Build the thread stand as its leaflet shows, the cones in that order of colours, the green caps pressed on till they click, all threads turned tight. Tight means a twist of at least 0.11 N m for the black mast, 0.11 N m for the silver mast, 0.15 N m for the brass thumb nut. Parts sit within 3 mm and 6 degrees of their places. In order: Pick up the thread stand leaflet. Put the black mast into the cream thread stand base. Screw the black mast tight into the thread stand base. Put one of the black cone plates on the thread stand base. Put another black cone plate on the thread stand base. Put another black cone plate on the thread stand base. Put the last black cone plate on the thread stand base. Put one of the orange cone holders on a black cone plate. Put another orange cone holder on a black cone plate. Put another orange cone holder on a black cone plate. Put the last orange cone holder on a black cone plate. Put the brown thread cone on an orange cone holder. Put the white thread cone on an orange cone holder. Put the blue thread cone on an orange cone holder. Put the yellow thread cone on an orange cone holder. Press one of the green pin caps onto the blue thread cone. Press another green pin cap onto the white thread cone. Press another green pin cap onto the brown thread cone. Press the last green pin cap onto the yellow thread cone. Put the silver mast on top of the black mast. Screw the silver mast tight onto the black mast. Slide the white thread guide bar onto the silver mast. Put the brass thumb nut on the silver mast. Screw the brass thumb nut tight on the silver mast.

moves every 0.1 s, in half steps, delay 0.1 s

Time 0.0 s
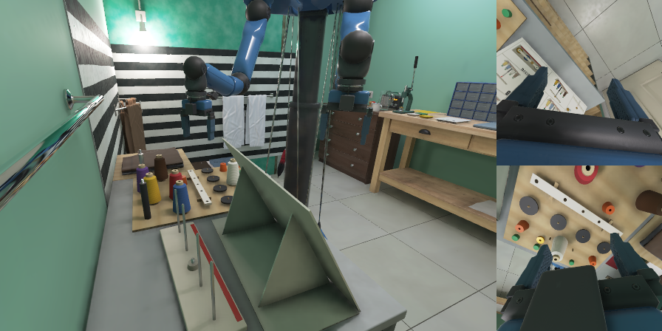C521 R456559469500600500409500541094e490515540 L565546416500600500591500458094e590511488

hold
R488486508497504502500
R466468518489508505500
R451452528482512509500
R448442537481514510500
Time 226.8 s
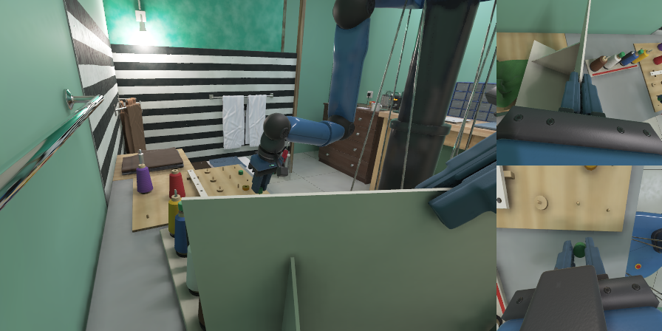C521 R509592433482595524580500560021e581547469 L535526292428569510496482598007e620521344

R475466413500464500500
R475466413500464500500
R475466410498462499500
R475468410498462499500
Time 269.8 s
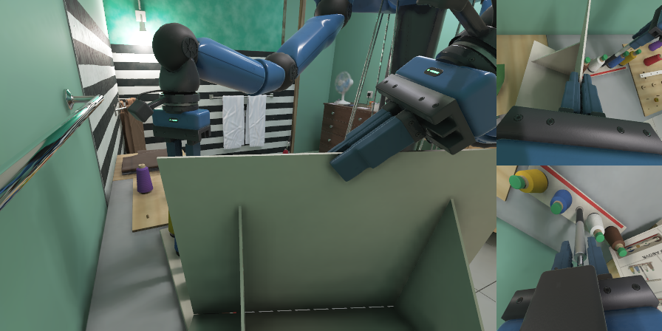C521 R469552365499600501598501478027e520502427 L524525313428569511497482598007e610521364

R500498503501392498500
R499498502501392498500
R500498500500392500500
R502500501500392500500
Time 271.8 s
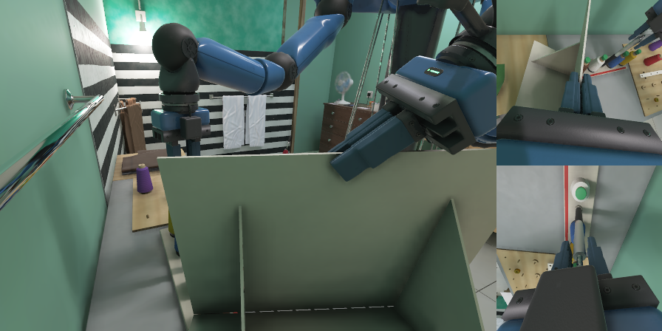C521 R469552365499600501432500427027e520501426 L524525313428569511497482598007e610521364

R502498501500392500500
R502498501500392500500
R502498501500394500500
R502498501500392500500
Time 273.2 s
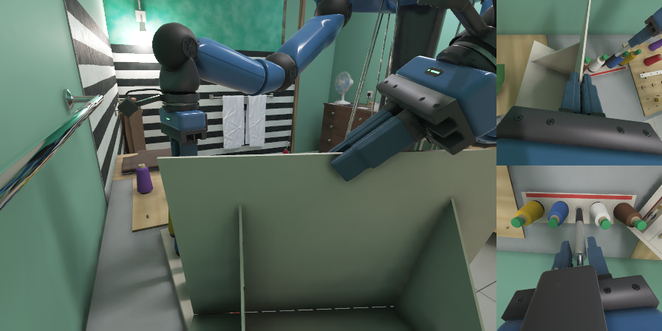C521 R469551365499600500562500422027e520502427 L524525313428569511497482598007e610521364

hold
hold
hold
R500500503500526500500
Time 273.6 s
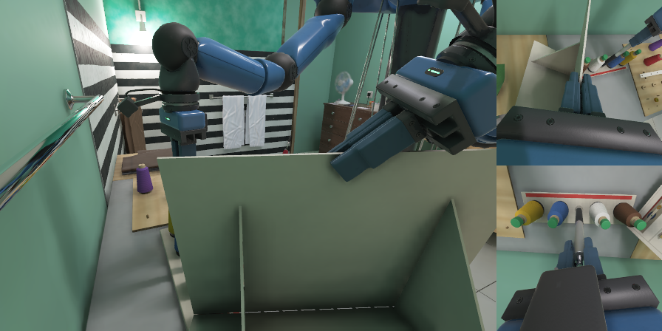C521 R469552365500600500562500422017e520502427 L524526313428569511497482598007e610521364

R500500503500570500500
R500500503500598500500
R502500501500606500500
R502500501499608502500
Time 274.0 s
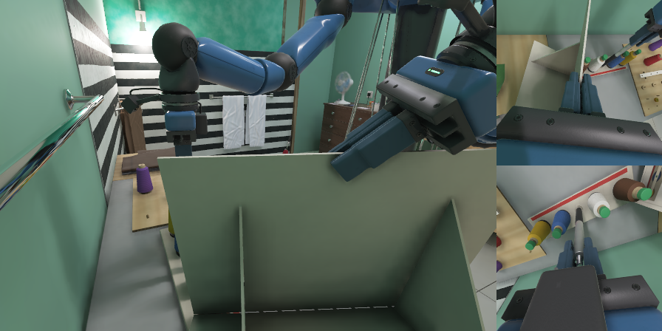C521 R469552365500600500511500401017e520502427 L524525313428569511497482598007e610521364

R502500501499608502500
R499500502500608500500
R499500502500608500500
R502500501499608502500
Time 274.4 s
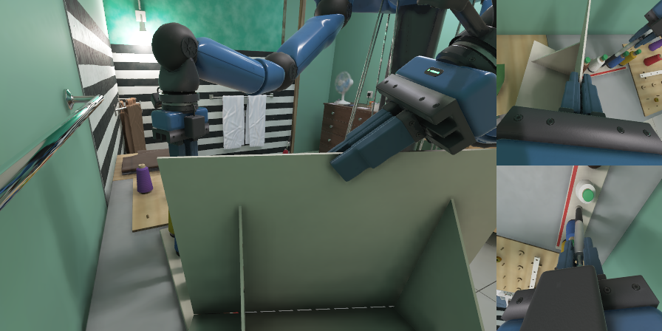C521 R469552365500600500434500425017e520501427 L524525313428569511497482598007e610521364

R500500500499608502500
R500500500499608502500
R499500502499608502500
R499500502499608502500
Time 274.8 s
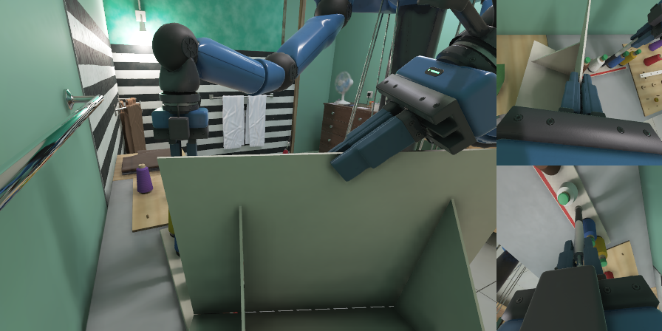C521 R469552365500600500400500499017e520502427 L524525313428569511497482598007e610521364

R499500502499608502500
R500500500500608503500
R499500502500608503500
R499500502499608502500
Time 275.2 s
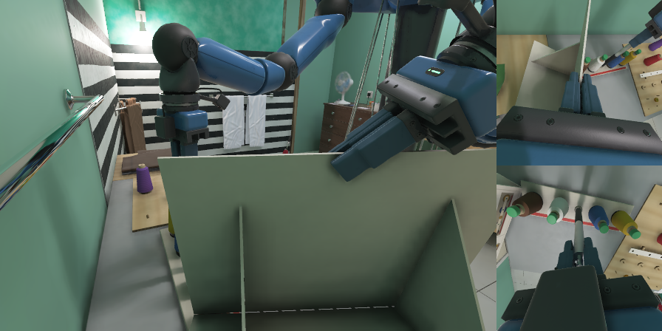C521 R470552365500600501433499574017e520502426 L524525313428569511497482598007e610521364

R499500502499608502500
R499500502500608503500
R499500502500608503500
R499500502499608502500
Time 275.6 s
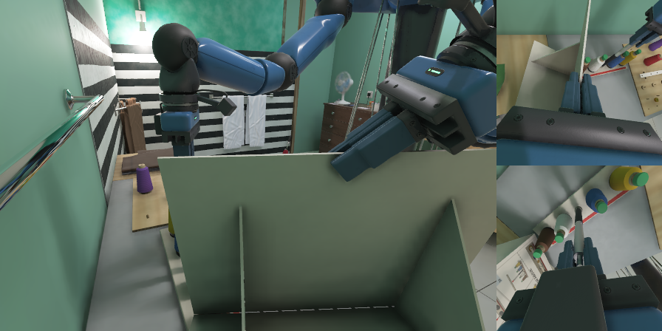C521 R469552365500600500510500600017e520502427 L524525313428569511497482598007e610521364

R499500502499608502500
R499500502499608502500
R499500502499608502500
R499500502499608502500
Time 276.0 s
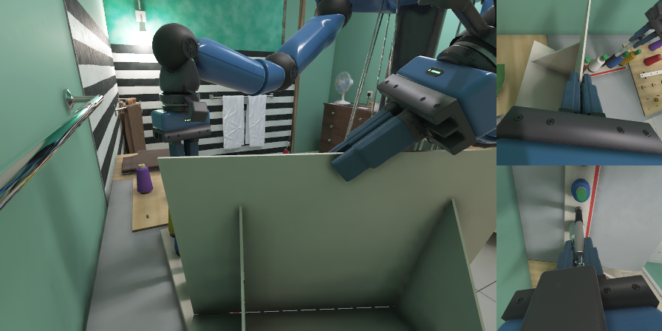C521 R469552365500600500580500560017e520502427 L524525313428569511497482598007e610521364

R499500502499608502500
R499500502499608502500
R499500502499608502500
R499500502500584503500
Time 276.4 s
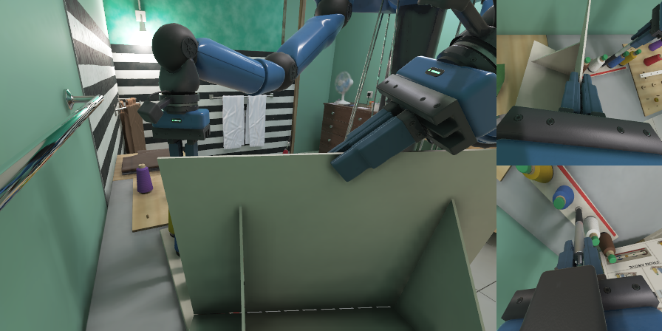C521 R469552365500600500598500480017e520502427 L524526313428569511497482598007e610521364

R499500502500540503500
hold
hold
R499500502499500502510
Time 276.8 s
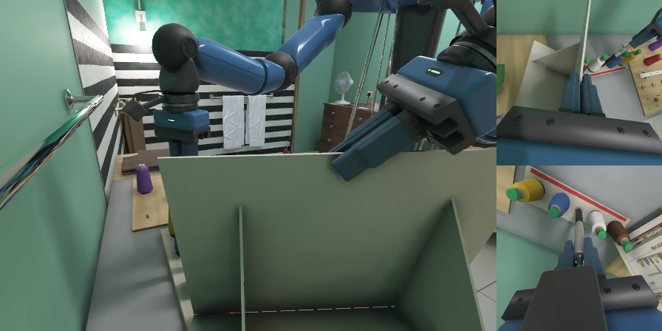C521 R469552365500600500589500454017e520501427 L524525313428569511497482598007e610521364

hold
hold
R500500503502498501500
hold
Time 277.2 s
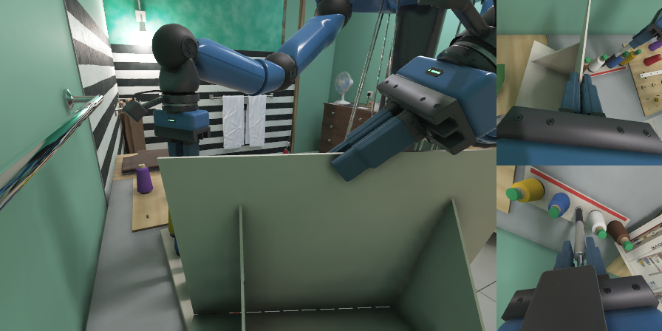C521 R469552365500600500589500454027e520502427 L524525313428569511497482598007e610521364

hold
R500498500499492502500
R500498500500456500500
R502498501500416500500
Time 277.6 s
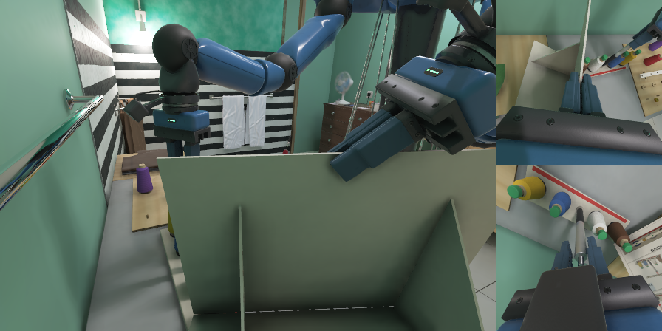C521 R469552365499600500592501461027e520502427 L524526313428569511497482598007e610521364

R502498501500398500500
R502500501501394498500
R500498500501394498500
R500498500500394500500
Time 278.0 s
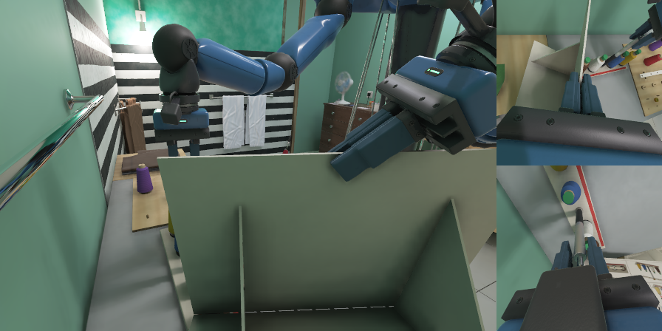C521 R469552365500600501593500537027e520502427 L524525313428569511497482598007e610521364

R502498501500394500500
R502498501500394500500
R502498501500394500500
R500500503501394498500
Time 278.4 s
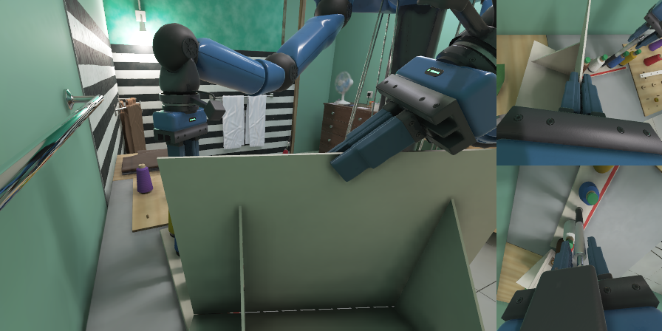C521 R469552365499600500536500593027e520502427 L524525313428569511497482598007e610521364

R500500503503394500500
R500498500500394500500
R503498500500394500500
R502498501500394500500
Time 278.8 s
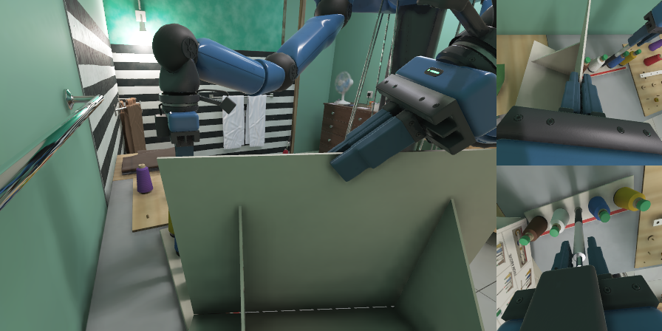C521 R469552365499600500456500590027e520502427 L524526313428569511497482598007e610521364

R502500501501394498500
R499500502503394500500
R500498500500394500500
R502498501500394500500
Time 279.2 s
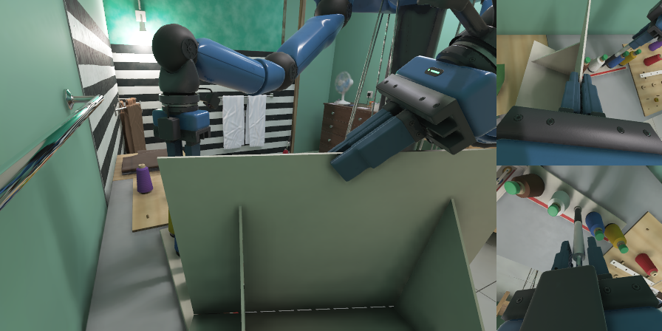C521 R469552365499600501404499529027e520501426 L524525313428569511497482598007e610521364

R500498503500396500500
R502498501500394500500
R502498501500394500500
R502500501502394501500
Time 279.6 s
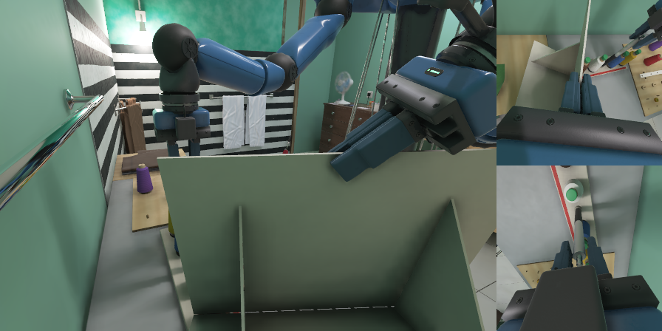C521 R469552365499600500414500450027e520502427 L524525313428569511497482598007e610521364

R500500500502394501500
R500498500501394498500
R500498500501394498500
R500498503500394500500
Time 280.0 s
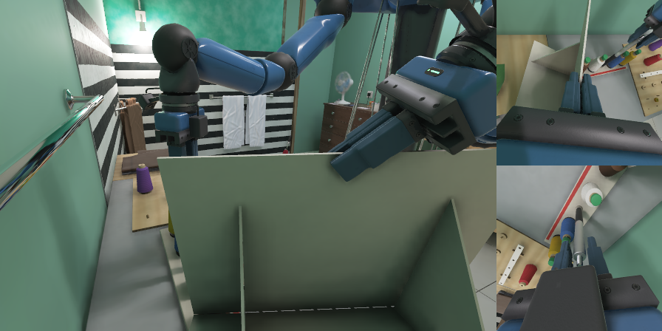C521 R469552365500600501478501402027e520501426 L524525313428569511497482598007e610521364

R502498501500396500500
R502500501500402500500
R502500501500440500500
R500498500500480500500
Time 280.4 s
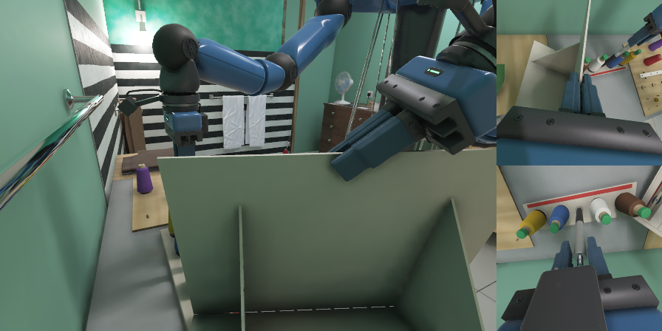C521 R469552365499600500550501413027e520502427 L524525313428569511497482598007e610521364

R500498500
hold
R500500503500502500473
R500498503
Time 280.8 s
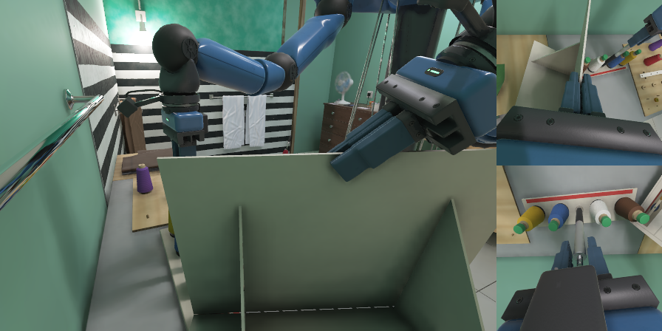C521 R469552365499600500553501415027e520502426 L524526313428569511497482598007e610521364

hold
hold
hold
hold
R500498503500506500500
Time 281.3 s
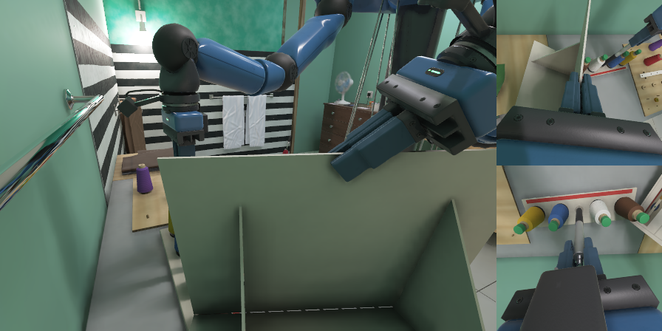C521 R469552365499600500553501415017e520502427 L524526313428569511497482598007e610521364

R502500501500542500500
R502500501500582500500
R500500503499598502500
R499500502499602502500
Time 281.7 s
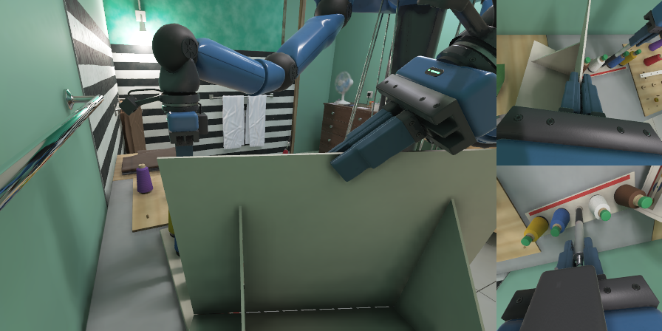C521 R469552365500600500523500403017e520502427 L524525313428569511497482598007e610521364

R499500502500602500500
R500500503500602500500
R502500501499602502500
R500500500499600502500
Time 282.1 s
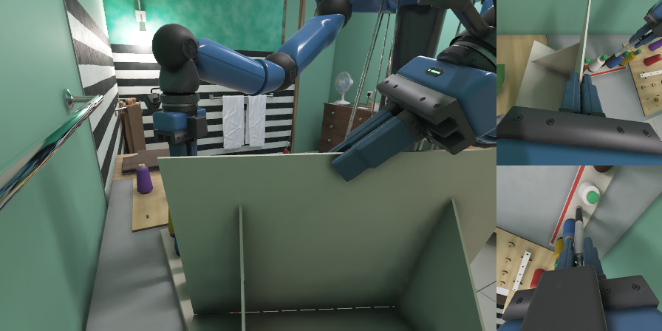C521 R469552365500600500447500415017e520502427 L524525313428569511497482598007e610521364

R499500502500600500500
R499500502499602502500
R500500500499602502500
R500500500499602502500
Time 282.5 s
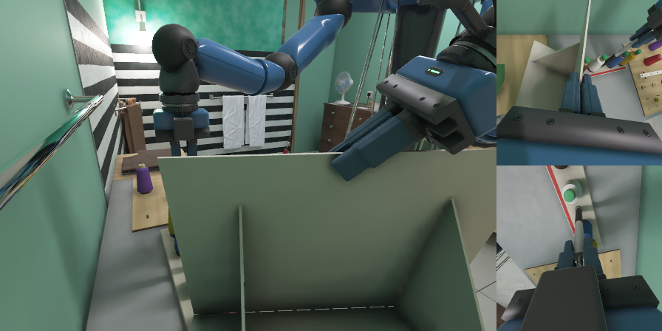C521 R469552365500600500403500478017e520502427 L524525313428569511497482598007e610521364

R499500502499602502500
R499500502499600502500
R499500502499600502500
R499500502500602503500
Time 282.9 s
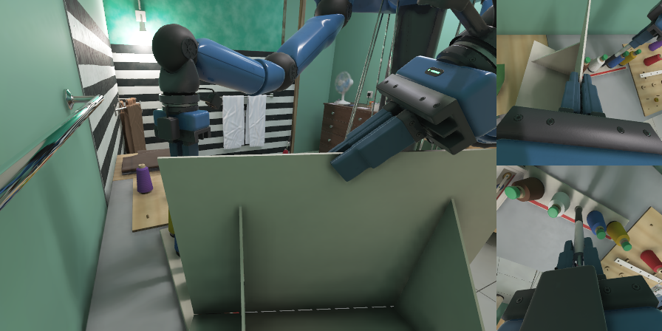C521 R469552365500600500415500553017e520502427 L524525313428569511497482598007e610521364

R499500502500602503500
R499500502500602503500
R499500502499602502500
R499500502499602502500
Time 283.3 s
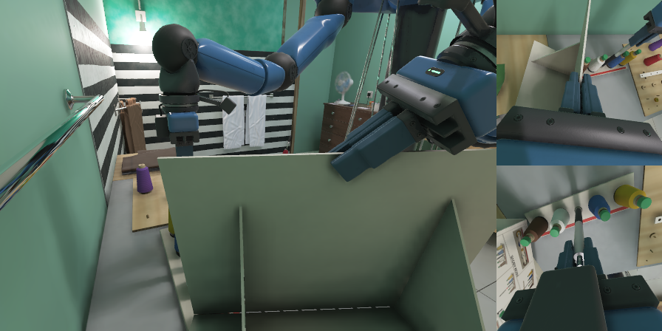C521 R469552365500600500478500597017e520502427 L524525313428569511497482598007e610521364

R499500502500600503500
R499500502500600503500
R499500502499602502500
R499500502499602502500
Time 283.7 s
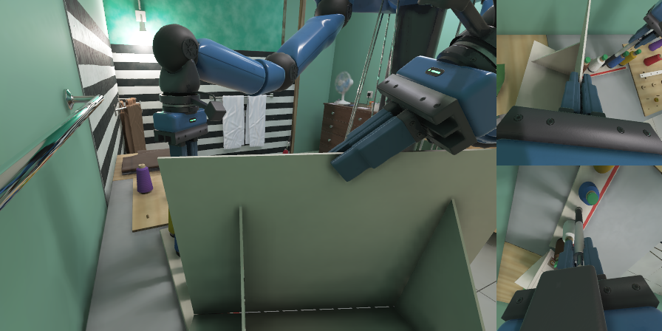C521 R469552365499600500553500585017e520502427 L524525313428569511497482598007e610521364

R499500502499602502500
R500500500499596502500
R500500500499560502500
R500500500499520502500
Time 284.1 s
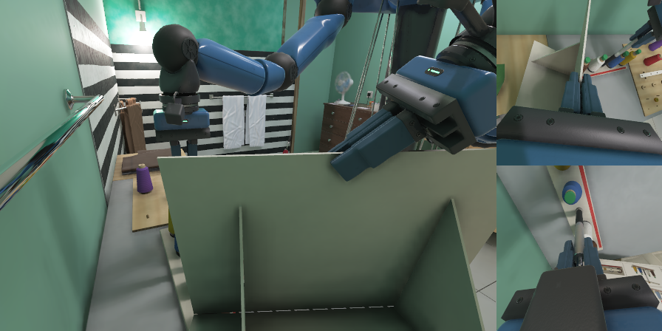C521 R469552365499600501597500525018e520502427 L524525313428569511497482598007e610521364

hold
hold
R500500500500502500510
hold
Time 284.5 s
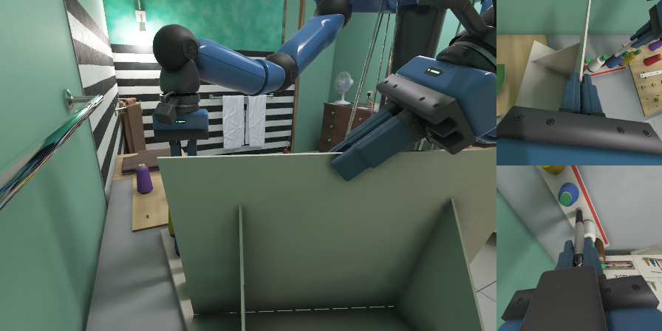C521 R469552365499600501599500517017e520502427 L524525313428569511497482598007e610521364

hold
hold
hold
hold
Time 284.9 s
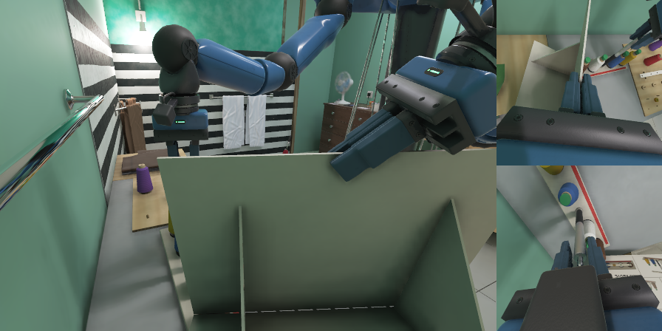C521 R469552365499600501599500516027e520501426 L524526313428569511497482598007e610521364

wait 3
R500464500499500502509
R501432506499496502500
R498438529500480500500
R492462552500462500500
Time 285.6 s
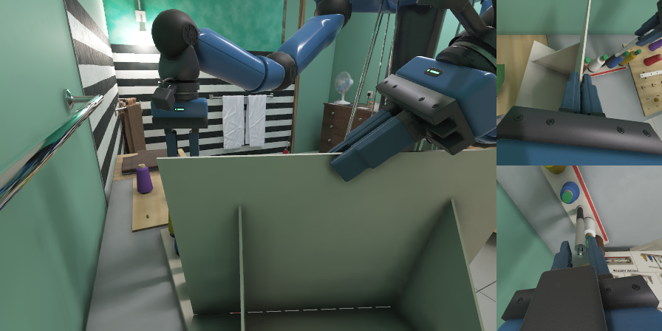C521 R469545365499600500599501517035e520501426 L524526313428569511497482598007e610521364

R487486566494450508500
R484500572486446517500
R485506574488444521500
R484506576493442522500
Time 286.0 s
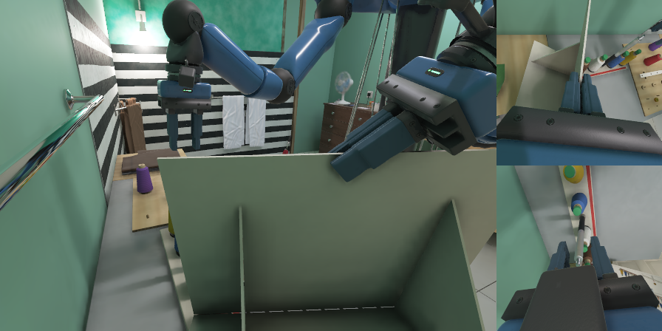C521 R466540378492599493586510550036e521513436 L524526313428569511497482598007e610521364

R485508577500442520500
R487508579504442518500
R485508580508442516500
R485510580512442517500
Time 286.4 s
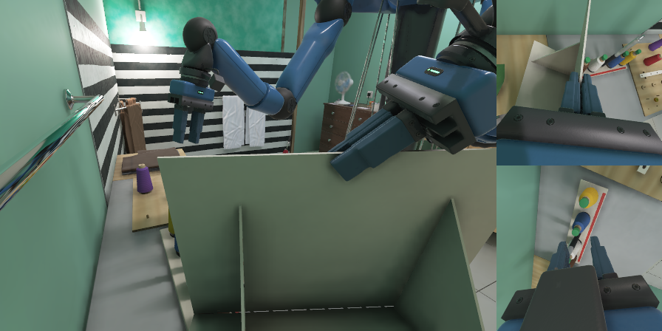C521 R463542395482597485553523581036e525526449 L524525313428569511497482598007e610521364

R485516577513440515500
R488524574516440512500
R491532569519442508500
R492540565522442502500
